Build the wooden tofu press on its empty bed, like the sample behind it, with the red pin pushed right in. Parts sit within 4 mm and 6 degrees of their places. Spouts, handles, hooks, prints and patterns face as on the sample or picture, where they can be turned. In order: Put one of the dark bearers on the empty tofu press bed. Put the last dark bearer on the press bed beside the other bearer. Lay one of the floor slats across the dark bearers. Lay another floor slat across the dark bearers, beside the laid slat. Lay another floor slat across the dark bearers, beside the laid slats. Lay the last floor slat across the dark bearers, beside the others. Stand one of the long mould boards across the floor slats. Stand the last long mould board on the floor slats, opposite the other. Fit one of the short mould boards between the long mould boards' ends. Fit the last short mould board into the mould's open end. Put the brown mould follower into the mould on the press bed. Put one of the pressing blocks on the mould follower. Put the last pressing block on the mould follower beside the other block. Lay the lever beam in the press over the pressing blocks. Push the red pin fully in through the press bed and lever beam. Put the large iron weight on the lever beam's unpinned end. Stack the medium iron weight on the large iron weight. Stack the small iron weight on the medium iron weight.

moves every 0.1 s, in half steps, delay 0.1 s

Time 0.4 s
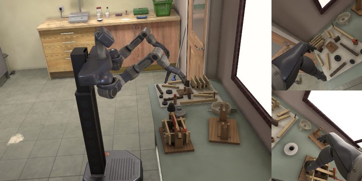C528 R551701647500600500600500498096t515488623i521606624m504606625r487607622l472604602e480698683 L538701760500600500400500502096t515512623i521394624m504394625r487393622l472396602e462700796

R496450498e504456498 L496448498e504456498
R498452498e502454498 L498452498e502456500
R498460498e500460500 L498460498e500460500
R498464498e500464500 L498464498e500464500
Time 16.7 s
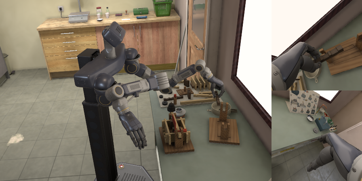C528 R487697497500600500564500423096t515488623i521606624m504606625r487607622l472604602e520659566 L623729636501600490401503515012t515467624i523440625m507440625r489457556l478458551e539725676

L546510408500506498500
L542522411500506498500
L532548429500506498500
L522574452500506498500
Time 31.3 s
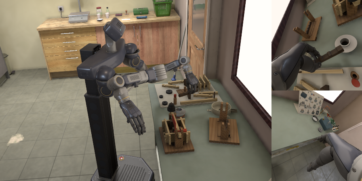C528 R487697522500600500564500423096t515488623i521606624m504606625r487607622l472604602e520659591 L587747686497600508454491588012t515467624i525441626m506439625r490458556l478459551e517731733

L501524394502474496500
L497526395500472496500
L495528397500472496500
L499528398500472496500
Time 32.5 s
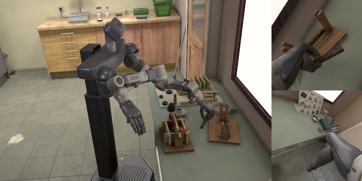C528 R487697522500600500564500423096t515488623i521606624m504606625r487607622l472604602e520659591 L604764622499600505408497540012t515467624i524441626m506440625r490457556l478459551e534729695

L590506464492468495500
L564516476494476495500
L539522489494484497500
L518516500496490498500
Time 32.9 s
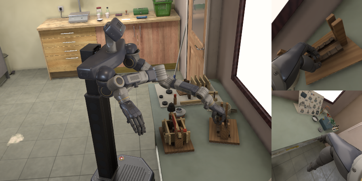C528 R487697522500600500564500423096t515488623i521606624m504606625r487607622l472604602e520659591 L620767614500600500402500521012t515467624i524440626m506440625r489457556l478458551e541718680

hold
hold
hold
hold
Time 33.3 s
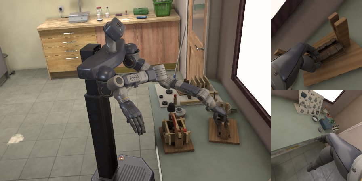C528 R487697522500600500564500423096t515488623i521606624m504606625r487607622l472604602e520659591 L622768614501600499402501518012t515467624i524440626m506440625r489457556l478458551e541717678

hold
hold
L500498504
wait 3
L498504500502504500500
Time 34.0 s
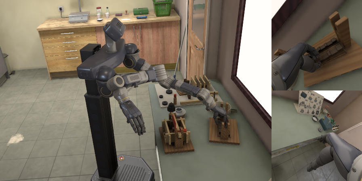C528 R487697522500600500564500423096t515488623i521606624m504606625r487607622l472604602e520659591 L622768614501600499402501518012t515467624i524440626m506440625r489457556l478458551e541717678

L496510500502508500500
L496510502
L498510504500502502500
L498508502
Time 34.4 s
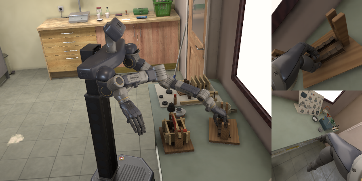C528 R487697522500600500564500423096t515488623i521606624m504606625r487607622l472604602e520659591 L622771614501600500402501521012t515467624i524440626m506440625r489457556l478458551e541717678

L498504500
hold
hold
hold
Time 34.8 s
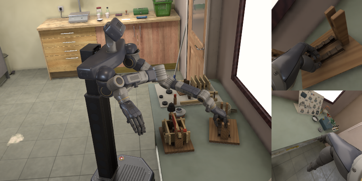C528 R487697522500600500564500423096t515488623i521606624m504606625r487607622l472604602e520659591 L622772614500600500402500522012t515467624i524440626m506440625r489457556l478458551e541717677

hold
Lt501490497i499506498m500504498
Lt501500500i500501500m500501500
Lt500502500i500499500m500499500
Lt500502500i500497500m500497500
Lt500503500i500496500m500496500
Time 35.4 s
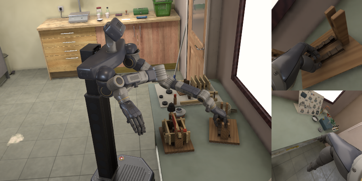C528 R487697522500600500564500423096t515488623i521606624m504606625r487607622l472604602e520659591 L622772614500600500402500522015t515469625i524439626m506439625r489457556l478458551e541717677

Lt500504500i500494500m500495500r500501502l500501502
Lt500503500i500496500m500497500r501503503l500501504
Lt500501500r500501505l500501503
Lr500501503l501501505
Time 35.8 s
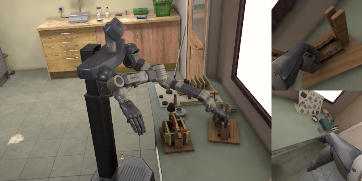C528 R487697522500600500564500423096t515488623i521606624m504606625r487607622l472604602e520659591 L622772614500600500402500522024t515473624i524434626m506434625r490458558l478459553e541717677

Lr500500502
Lr500499504l501501504
L500498502r500499504
hold
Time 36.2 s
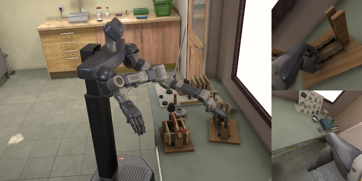C528 R487697522500600500564500423096t515488623i521606624m504606625r487607622l472604602e520659591 L622772614500600500402500522024t515473624i524433626m506434625r490459562l478461558e541717677

Lr500500502
L498494500r500501501
L498484502
L496462504r500501501
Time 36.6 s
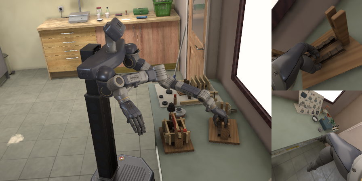C528 R487697522500600500564500423096t515488623i521606624m504606625r487607622l472604602e520659591 L623772614500600500402500522024t515473624i524433626m506434625r490459565l479461559e541716677

L495432506
L493410509
L488402519
L479404530e515486531
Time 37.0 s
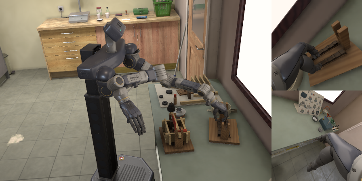C528 R487697522500600500564500423096t515488623i521606624m504606625r487607622l472604602e520659591 L622758615500600500402500521024t515473624i524433626m506434625r490460566l479461559e543715680

L470410542500498500500e513490539
L465422551500488500500
L461438559500476502500
L460456569500468504500
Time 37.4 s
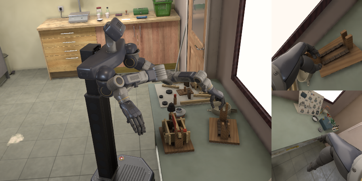C528 R487697522500600500564500423096t515488623i521606624m504606625r487607622l472604602e520659591 L617738624501600500402501518024t515473624i524433626m506434625r490460566l479461559e545714688

L463472577502464504500
L468488584502462504500
L476504588500464504500
L486518589500464502500
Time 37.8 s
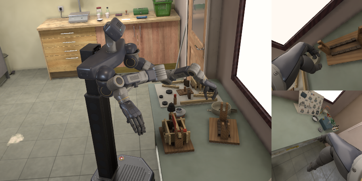C528 R487697522500600500564500423096t515488623i521606624m504606625r487607622l472604602e520659591 L609732640499600500400499492024t515473624i524433626m506434625r490460566l479461559e543718695

L494528588502464502500e483520535
L499534584502464502500e483518533
L501538582502464502500
L503542581502464502500
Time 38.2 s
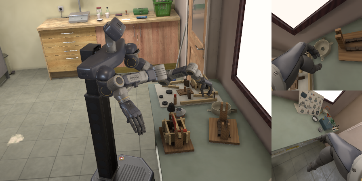C528 R487697522500600500564500423096t515488623i521606624m504606625r487607622l472604602e520659591 L608737659498600499406498465024t515473624i524433626m506434625r490460566l479461559e539723703

L507544581502464502500
L507544579502464500500
L505544579502464500500
L505542581502464500500
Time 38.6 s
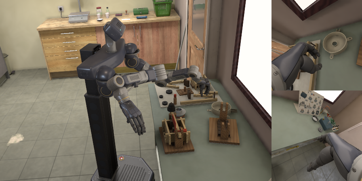C528 R487697522500600500564500423096t515488623i521606624m504606625r487607622l472604602e520659591 L609747677497600499420497440024t515473624i524433626m506434625r490460566l479461559e534728707

L503540583502466498500e486508521
L499536584502466498500e486508523
L495532584500464498500e488508517
L490526585500464498500
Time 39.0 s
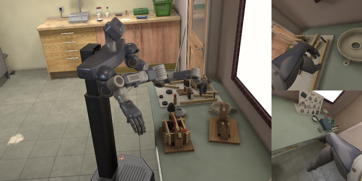C528 R487697522500600500564500423096t515488623i521606624m504606625r487607622l472604602e520659591 L611756695498600500439498421024t515473624i524433626m506434625r490460566l479461559e531730712

L486520587502464498500
L480518589502464498500
L478516586502466498500
L482520571502470498500
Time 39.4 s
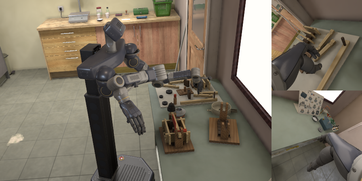C528 R487697522500600500564500423096t515488623i521606624m504606625r487607622l472604602e520659591 L608762715499600500463499407024t515473624i524433626m506434625r490460566l479461559e527732716

L488528543502480500500
L492526521500488500500
L495512506
L498502500
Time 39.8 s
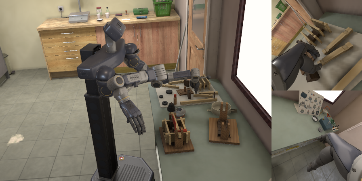C528 R487697522500600500564500423096t515488623i521606624m504606625r487607622l472604602e520659591 L606767726499600500479500402024t515473624i524433626m506434625r490460566l479461559e525733717

hold
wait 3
L498496498
hold
hold
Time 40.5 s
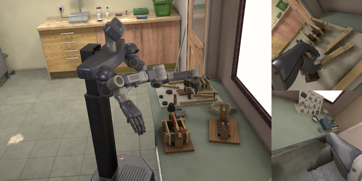C528 R487697522500600500564500423096t515488623i521606624m504606625r487607622l472604602e520659591 L606768726500600500480500402024t515473624i524433626m506434625r490460566l479461559e525734717

hold
L498508498t500504500i500496500m500495501
L496518498
L496524500t500504500m500496500
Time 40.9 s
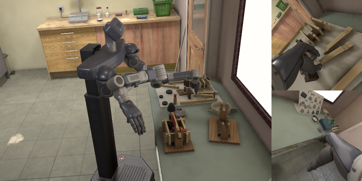C528 R487697522500600500564500423096t515488623i521606624m504606625r487607622l472604602e520659591 L606769726500600500480500402028t515474625i524432626m506432625r490460566l479461559e525734717

L498524500
L498522500e498500502
L498518500
L498510500
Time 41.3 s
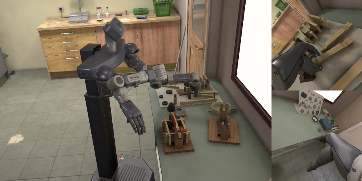C528 R487697522500600500564500423096t515488623i521606624m504606625r487607622l472604602e520659591 L606774726500600500480500402033t515477624i524430626m506429625r490460566l479461559e524735716

hold
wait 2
Lt500494500i500507500m500505500
hold
Lt500494500i500507500m500505500
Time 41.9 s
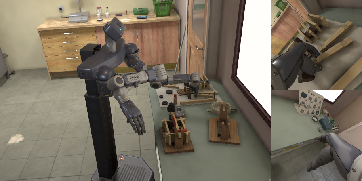C528 R487697522500600500564500423096t515488623i521606624m504606625r487607622l472604602e520659591 L606775726500600500480500402031t515476625i524431626m506430625r490460566l479461559e524735716

Lt500495500i500507499m500505500
Lt500496500i500507499m500505500
Lt500501500i500502500m500505500
Lm500505500
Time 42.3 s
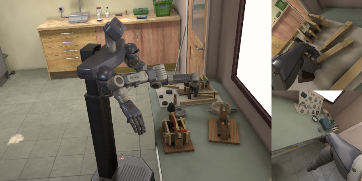C528 R487697522500600500564500423096t515488623i521606624m504606625r487607622l472604602e520659591 L606775726500600500480500402019t515471625i524438626m506437625r490460566l479461559e524735716

Lt501493498i499504499m500501499
Lt501484496i498507498m500503498r500500498l500500498
Lt502477493i498510496m500506496r500500497
L498494500t502478493i498512496m499509496l501500497
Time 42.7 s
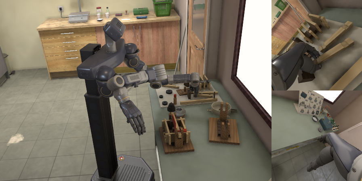C528 R487697522500600500564500423096t515488623i521606624m504606625r487607622l472604602e520659591 L606775726500600500480500402017t515471624i524439626m506438625r490460566l479461559e524735716

L498484500r500500497
L498468502r500500497l501499498
L498454502l501499498
L498458500r500500497l500500498
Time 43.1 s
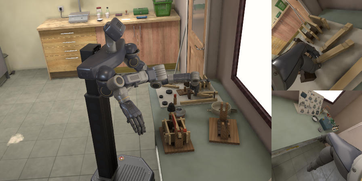C528 R487697522500600500564500423096t515488623i521606624m504606625r487607622l472604602e520659591 L606772726500600500480500402016t514469624i524439626m506438625r490460562l479461556e524734717

L498478500l500500498
hold
Lr500499497l500499498
hold
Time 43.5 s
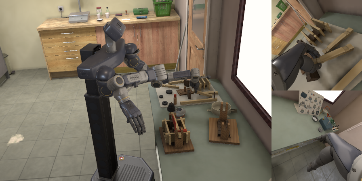C528 R487697522500600500564500423096t515488623i521606624m504606625r487607622l472604602e520659591 L606766726500600500480500402016t514470624i524439626m506438625r490460559l479460553e525733717

hold
L501508490500492498500
L504516480500484498500r499499499l500499499
L506520476500480500500
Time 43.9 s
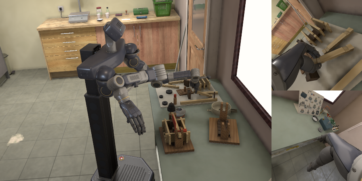C528 R487697522500600500564500423096t515488623i521606624m504606625r487607622l472604602e520659591 L606767725500600500482500402016t514470624i524439626m506438625r490459557l478459552e526733716

L506522476500478500500
L504522480500482500500t503479493r500498499
L503520486500486500500
L501514492500492500500
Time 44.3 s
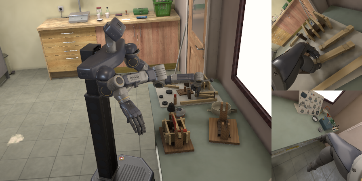C528 R487697522500600500564500423096t515488623i521606624m504606625r487607622l472604602e520659591 L607773720500600500497500400016t514470624i524440626m506438625r490458556l478458551e530731711

L498508498
L498504500
hold
L498500500
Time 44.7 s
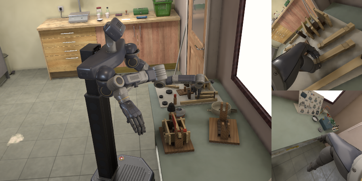C528 R487697522500600500564500423096t515488623i521606624m504606625r487607622l472604602e520659591 L608775719500600500501500400016t514470624i524440626m506438625r490457556l478458551e531730710

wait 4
L496500502
hold
hold
Lt502484495i498509497m500507497
Lt501495499i499503499m500502499
Lt500501500i500499500m500499500
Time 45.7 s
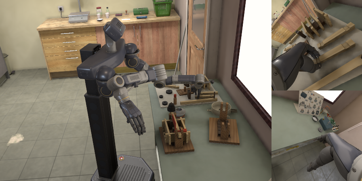C528 R487697522500600500564500423096t515488623i521606624m504606625r487607622l472604602e520659591 L608775719500600500500500400016t514470624i524440626m506438625r490457556l478458551e531731710

Lt500502500i500498500m500498500
Lt500503500i500496500m500496500
Lt500503500i500496500m500495500
Lt500504500i500493500m500495500r500502504l500501504
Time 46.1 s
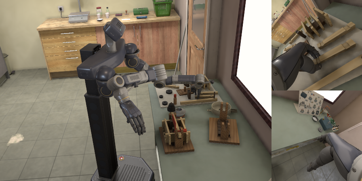C528 R487697522500600500564500423096t515488623i521606624m504606625r487607622l472604602e520659591 L608775719500600500501500400022t514473625i524436626m506435625r490457556l478458551e531731710

Lt501502500i500495500r500501503l500501503
Lr500502507l501502506
Lr500501504l500501503
Lr500500504l500500503
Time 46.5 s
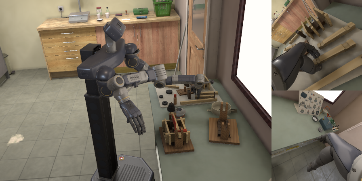C528 R487697522500600500564500423096t515488623i521606624m504606625r487607622l472604602e520659591 L608775719500600500501500400030t515476625i524431626m506431625r490459561l478460556e531731710

Lr500500502l500500502
L500498500500500498500r500500502
L502496500499502490500r500500502
L502496498500504482500r500500502l501500501
L504498498500504476500r500501501
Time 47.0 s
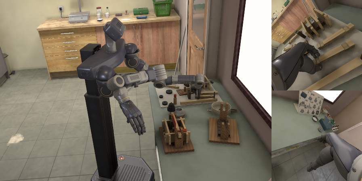C528 R487697522500600500564500423096t515488623i521606624m504606625r487607622l472604602e520659591 L608775719503600500500500400030t515476625i524431626m506431625r490459564l478460558e530731710

L506498501500504472500r500501501
L508498499500504474500
L506498499500504478500e475514510
L502498498499502486500
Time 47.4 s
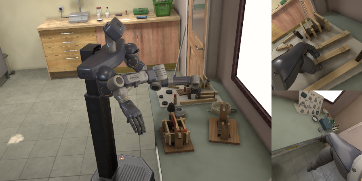C528 R487697522500600500564500423096t515488623i521606624m504606625r487607622l472604602e520659591 L611775719522597500497500400030t515476625i524431626m506431625r490460566l479460559e523737712

hold
hold
hold
L498498502500502502500t500494500i500507500m500505500
hold
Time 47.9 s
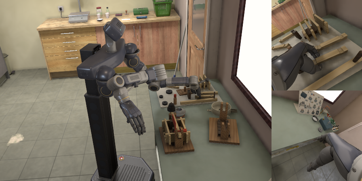C528 R487697522500600500564500423096t515488623i521606624m504606625r487607622l472604602e520659591 L612775719528596499496500400030t515476625i524431626m506431625r490460566l479460559e521738713

L498498500t500494500i500507500
Lt500495500i500507500m500505500
L498488500t500500499i499502499m500505500
L498478500t500500499m500502500
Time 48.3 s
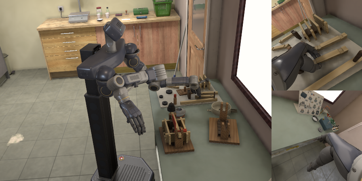C528 R487697522500600500564500423096t515488623i521606624m504606625r487607622l472604602e520659591 L612774719527596499495500400019t515471625i524437626m506436625r490460566l479460559e521738713

L498462500t501488496i499507497m500503498r500500499
L498452500t502477493i499511497m500506497r500500497l500500498
L498466500t503471490i498515496m500510495
Lr500500497l501500497
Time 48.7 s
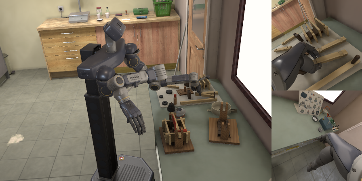C528 R487697522500600500564500423096t515488623i521606624m504606625r487607622l472604602e520659591 L612767719527596499495500400016t515470624i524439625m506438625r490460565l479460559e522737713

L498498500i497515495m499511495r500500497
Lt503474490l501499498
L498498500500500498500r500500497l500500498
L496492502501500488500
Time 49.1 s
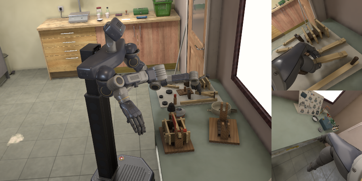C528 R487697522500600500564500423096t515488623i521606624m504606625r487607622l472604602e520659591 L612766719527596499495500400015t514469624i524439626m506438625r490460561l479460555e523736713

L494486501502502478500t504474490r500499497l500500498
L492484499500502472500
L492484499500500472500r500499498l500499498
L496490500501500484500
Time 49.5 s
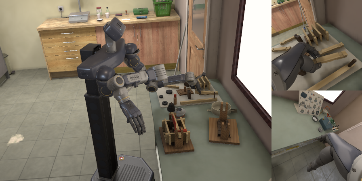C528 R487697522500600500564500423096t515488623i521606624m504606625r487607622l472604602e520659591 L611763719543590499494501400015t514469624i524439626m506438625r490459558l479460553e517740714

L498496500i497515494r500499498l500499498
L498498500500500498500
hold
Lr499498499l500499500
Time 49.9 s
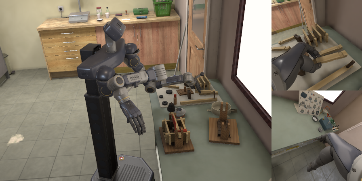C528 R487697522500600500564500423096t515488623i521606624m504606625r487607622l472604602e520659591 L611762719547588499494502400015t514469624i524439626m506438625r490458556l478459551e513742713

L498492500
L500468496502498500500
L501440492504494500500
L496418480506488501500e548472502
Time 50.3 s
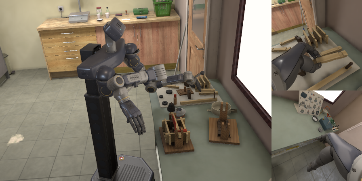C528 R487697522500600500564500423096t515488623i521606624m504606625r487607622l472604602e520659591 L611757718547588501496503400015t514469624i524439626m506438625r490457556l478458551e515742713

L495410465508482499500e561462495
L503418464502480500500
L515430467496480500500
L522444480492486499500
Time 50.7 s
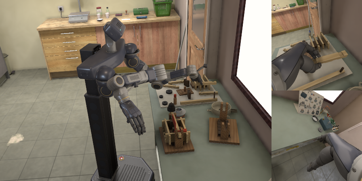C528 R487697522500600500564500423096t515488623i521606624m504606625r487607622l472604602e520659591 L612739712547588509509506401015t514469624i524439626m506438625r490457556l478458551e527734712

L523458490494492499500
L512476497496496500500
hold
L498498502
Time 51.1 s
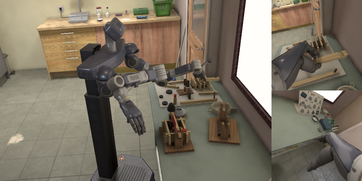C528 R487697522500600500564500423096t515488623i521606624m504606625r487607622l472604602e520659591 L616732710546588508515502401015t514469624i524439626m506438625r490457556l478458551e535726708

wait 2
Lt505474491
R498494500 L498494500
R498482500e500484502 L498480500e502480500
R498468500e502468502 L496466500e502464500
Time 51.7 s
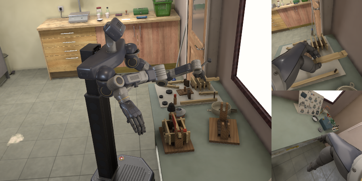C528 R487697522500600500564500423096t515488623i521606624m504606625r487607622l472604602e520659591 L616732710546588508515502401015t515469624i524439626m506438625r490457556l478458551e535726708

R496464502e502464502 L496462502e500460500
R496470502e502472502 L496470500e500468498
R498484500 L498484500
hold
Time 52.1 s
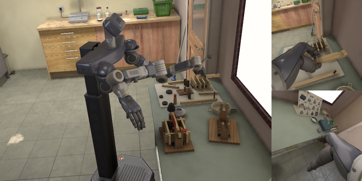C528 R487690522500600500564500423096t515488623i521606624m504606625r487607622l472604602e520651591 L616724710547588508515502401015t515469625i524439626m506438625r490457556l478458551e535719709

hold
hold
hold
hold
